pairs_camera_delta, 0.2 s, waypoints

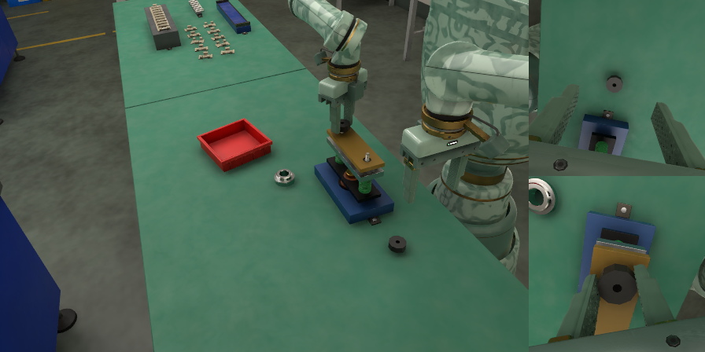R 179 -121 975, 8 78 62, 73 -47 49, 35. L 280 20 708, 9 78 62, -95 26 -18, 72. Base. Camera 687, -8 -78 -62

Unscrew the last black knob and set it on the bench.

R: position x=+0 y=+0 z=+0 rotation rx=-4.5 ry=-41.3 rz=-33.1 grip=-35 | L: position x=+0 y=+0 z=+0 rotation rx=+0.0 ry=-0.2 rz=-0.2 | base forward=-1 left=+1 turn_left=+0.0
